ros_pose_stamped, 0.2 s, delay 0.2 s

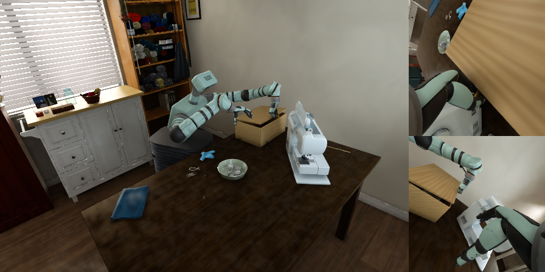R 546 -185 292, 19 18 -97, 70 67 26, 81, tips 12 -10 103, 18 88 105, 3 90 105. L 699 156 179, 41 28 -87, 34 84 43, 0, tips 13 -33 103, 14 -43 104, 5 -38 53. Base. Camera 859 -1364 845, -39 79 -47, 91 40 -8
right_pose: {position: {x: 0.5458, y: -0.1847, z: 0.2919}, orientation: {x: 0.390, y: 0.911, z: 0.121, w: 0.052}}
right_gripper: {position: 0.0806}
right_thumb: {thumb_x: 0.0125, thumb_y: -0.0104, thumb_z: 0.1032}
right_index: {index_x: 0.0179, index_y: 0.0877, index_z: 0.1047}
right_middle: {middle_x: 0.0033, middle_y: 0.0898, middle_z: 0.1054}
left_pose: {position: {x: 0.6986, y: 0.1559, z: 0.1786}, orientation: {x: 0.217, y: 0.943, z: 0.186, w: 0.173}}
left_gripper: {position: 0.0000}
left_thumb: {thumb_x: 0.0135, thumb_y: -0.0331, thumb_z: 0.1035}
left_index: {index_x: 0.0142, index_y: -0.0427, index_z: 0.1036}
left_middle: {middle_x: 0.0052, middle_y: -0.0377, middle_z: 0.0534}
base: {forward: 0.0000, left: 0.0000, turn_left: 0.000}

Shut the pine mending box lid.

right_pose: {position: {x: 0.5460, y: -0.1843, z: 0.2919}, orientation: {x: 0.390, y: 0.911, z: 0.121, w: 0.052}}
right_thumb: {thumb_x: 0.0126, thumb_y: -0.0107, thumb_z: 0.1035}
right_index: {index_x: 0.0180, index_y: 0.0896, index_z: 0.1046}
right_middle: {middle_x: 0.0033, middle_y: 0.0900, middle_z: 0.1053}
left_pose: {position: {x: 0.6984, y: 0.1553, z: 0.1694}, orientation: {x: 0.219, y: 0.946, z: 0.192, w: 0.141}}
left_thumb: {thumb_x: 0.0144, thumb_y: -0.0416, thumb_z: 0.0999}
left_index: {index_x: 0.0152, index_y: -0.0364, index_z: 0.1009}
left_middle: {middle_x: 0.0052, middle_y: -0.0377, middle_z: 0.0532}
base: {forward: 0.0001, left: 0.0002, turn_left: 0.000}
